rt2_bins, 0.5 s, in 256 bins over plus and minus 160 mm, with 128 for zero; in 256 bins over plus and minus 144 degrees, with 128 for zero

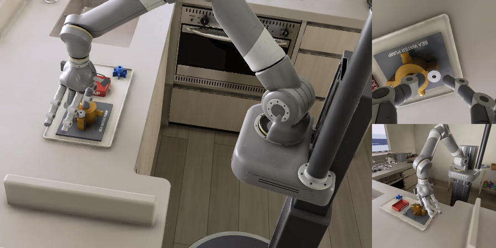R 675 39 100, 0 0 -100, 17 99 0, 31, tips 0 -28 176, 30 123 158, 0 26 178, -30 123 159. Camera 109 1155 1150, 15 -74 -66, -95 -29 11

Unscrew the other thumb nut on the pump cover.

0 128 128 122 128 128 77 203 128 128 128 128 128 128 128 128 128 128 128 128
